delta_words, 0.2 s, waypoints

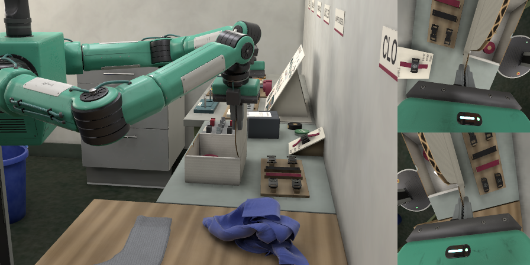R 99 334 1262, 7 97 25, 96 0 -27, 2. L 146 334 1548, 0 97 -26, -100 1 5, 2. Base. Camera 513, 0 27 96, 100 0 0

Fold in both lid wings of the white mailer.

R left 8 away 2 cw 10 open 2 L left 9 ccw 10 open 2 B500499500
